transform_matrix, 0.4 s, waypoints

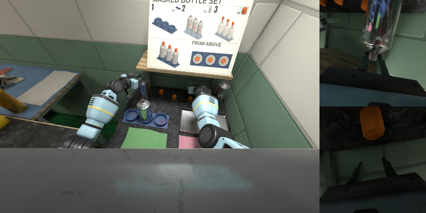R 723 -248 71, 84 2 -55, -2 100 -1, 50. L 669 114 208, 78 -55 -29, 58 82 0, 22. Base. Camera 85 0 637, 63 0 -78, 0 -100 0
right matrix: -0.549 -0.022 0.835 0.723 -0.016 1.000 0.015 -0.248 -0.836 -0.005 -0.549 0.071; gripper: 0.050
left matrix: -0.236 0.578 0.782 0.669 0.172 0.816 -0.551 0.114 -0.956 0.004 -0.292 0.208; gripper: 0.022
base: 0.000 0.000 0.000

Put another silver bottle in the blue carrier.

right matrix: -0.549 -0.021 0.835 0.723 -0.016 1.000 0.015 -0.248 -0.836 -0.005 -0.549 0.071
left matrix: -0.260 0.302 0.917 0.577 0.086 0.953 -0.290 0.151 -0.962 0.004 -0.274 0.246; gripper: 0.000
